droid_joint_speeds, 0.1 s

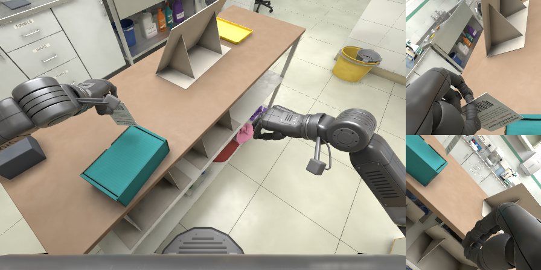R joints 8 46 -12 129 65 -61 -22, 383 -164 994, 28 19 -94, 50 81 31, 0, tips 15 42 124, 23 51 125, 6 50 125, -10 41 60, -22 41 55. L joints 46 66 -49 130 35 -73 60, 447 262 1040, 21 0 -98, -98 0 -21, 0, tips 18 -47 104, 20 -58 108, 6 -45 63, -10 -42 56, -22 -42 51. Torso joints 372. Base. Head 0 55. Camera 63 1 1454, 57 0 -82, 0 -100 0

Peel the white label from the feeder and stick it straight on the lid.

[0.00, 0.00, 0.00, 0.00, 0.00, 0.00, 0.00, 1.00, 0.000, 0.000, 0.000, 0.000, 0.000, 0.000, 0.000, 0.000, 0.000, 0.000, 0.000, 0.000, 0.000, 0.000, 0.000, -0.02, 0.01, 0.00, 0.00, -0.02, 0.02, 0.01, 1.00, 0.000, 0.000, 0.000, 0.000, 0.000, 0.000, 0.000, 0.000, 0.000, 0.000, 0.000, 0.000, 0.000, 0.000, 0.000, 0.000, 0.000, 0.000, 0.00, 0.00, 0.00]
